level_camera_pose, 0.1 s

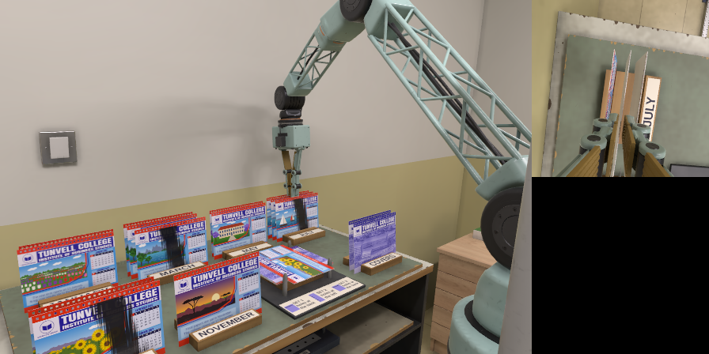R 105 328 1364, 6 99 -8, 63 -10 -77, 8. Camera 498, 0 20 98, 100 -2 0
R526582591506599492563490423008

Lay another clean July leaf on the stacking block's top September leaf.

R526582591506599492563490423000
